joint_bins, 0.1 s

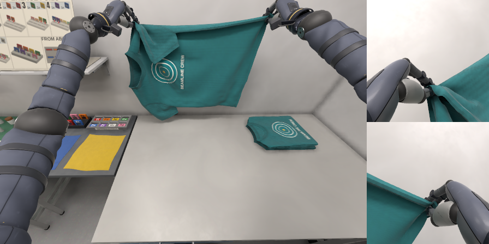R joints 103 41 -82 53 59 -14 28, 833 -346 1430, 86 9 -51, 51 5 86, 0, tips 12 53 118, 23 55 125, 3 60 126, -12 51 122, -28 53 110. L joints 84 24 -35 53 74 -28 -22, 831 201 1424, 80 -37 -47, -43 20 -88, 0, tips 16 -40 125, 22 -52 126, 9 -52 126, -13 -47 122, -27 -49 109. Torso joints 776. Base. Head 0 42. Camera 135 0 1494, 74 0 -67, 0 -100 0

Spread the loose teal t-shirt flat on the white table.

124 135 132 141 120 122 136 0 128 128 128 128 128 128 128 128 128 128 128 128 128 128 128 121 134 128 140 126 126 134 0 128 128 128 128 128 128 128 128 128 128 128 128 128 128 128 128 128 128 128 128 128
